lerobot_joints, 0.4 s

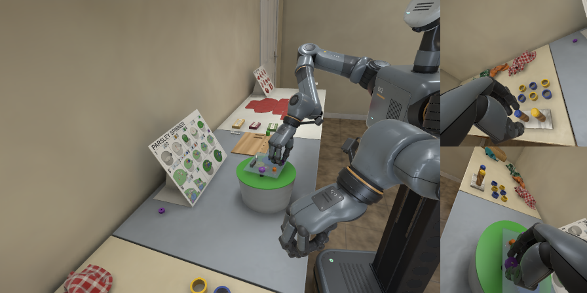R joints 96 57 -103 131 48 -45 75, 469 37 171, -1 0 -100, 76 65 -1, 15, tips 14 31 123, 25 63 124, 6 62 123, -13 40 61. L joints 97 125 -101 100 -80 52 -173, 474 519 289, 0 -1 -100, -97 -25 1, 23, tips 16 -27 124, 25 -67 125, 6 -67 125, -13 -40 66. Torso joints 693. Base. Camera 564 835 662, 15 -87 -47, -99 -13 -7
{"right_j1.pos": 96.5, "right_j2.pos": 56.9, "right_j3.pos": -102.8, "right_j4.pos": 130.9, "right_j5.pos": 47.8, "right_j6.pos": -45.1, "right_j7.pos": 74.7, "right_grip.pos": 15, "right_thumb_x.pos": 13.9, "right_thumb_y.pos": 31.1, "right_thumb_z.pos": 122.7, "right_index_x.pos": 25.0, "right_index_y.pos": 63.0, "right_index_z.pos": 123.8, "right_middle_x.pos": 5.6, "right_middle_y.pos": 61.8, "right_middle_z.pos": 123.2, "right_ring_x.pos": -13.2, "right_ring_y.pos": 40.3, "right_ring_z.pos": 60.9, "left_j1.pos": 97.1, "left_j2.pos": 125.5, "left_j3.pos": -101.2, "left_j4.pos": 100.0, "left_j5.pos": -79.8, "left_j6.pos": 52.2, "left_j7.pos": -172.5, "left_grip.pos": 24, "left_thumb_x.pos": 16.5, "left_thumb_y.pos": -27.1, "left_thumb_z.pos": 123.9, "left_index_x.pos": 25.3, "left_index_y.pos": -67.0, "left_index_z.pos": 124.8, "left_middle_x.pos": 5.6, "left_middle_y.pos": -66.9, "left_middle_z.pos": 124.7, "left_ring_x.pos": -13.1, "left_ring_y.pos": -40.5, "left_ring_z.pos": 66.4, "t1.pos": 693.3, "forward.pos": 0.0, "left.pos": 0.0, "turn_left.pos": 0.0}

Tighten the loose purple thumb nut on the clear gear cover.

{"right_j1.pos": 96.1, "right_j2.pos": 44.3, "right_j3.pos": -97.6, "right_j4.pos": 128.9, "right_j5.pos": 51.7, "right_j6.pos": -79.2, "right_j7.pos": 116.3, "right_grip.pos": 0, "right_thumb_x.pos": 23.9, "right_thumb_y.pos": 72.1, "right_thumb_z.pos": 100.7, "right_index_x.pos": 23.1, "right_index_y.pos": 41.3, "right_index_z.pos": 115.0, "right_middle_x.pos": 5.6, "right_middle_y.pos": 43.2, "right_middle_z.pos": 114.2, "right_ring_x.pos": -13.2, "right_ring_y.pos": 40.8, "right_ring_z.pos": 57.8, "left_j1.pos": 97.1, "left_j2.pos": 125.3, "left_j3.pos": -101.2, "left_j4.pos": 99.9, "left_j5.pos": -79.8, "left_j6.pos": 52.2, "left_j7.pos": -172.5, "left_grip.pos": 24, "left_thumb_x.pos": 16.6, "left_thumb_y.pos": -27.0, "left_thumb_z.pos": 123.9, "left_index_x.pos": 24.9, "left_index_y.pos": -67.1, "left_index_z.pos": 124.8, "left_middle_x.pos": 5.6, "left_middle_y.pos": -67.0, "left_middle_z.pos": 124.7, "left_ring_x.pos": -13.3, "left_ring_y.pos": -40.5, "left_ring_z.pos": 65.6, "t1.pos": 692.6, "forward.pos": 0.0, "left.pos": 0.0, "turn_left.pos": 0.0}
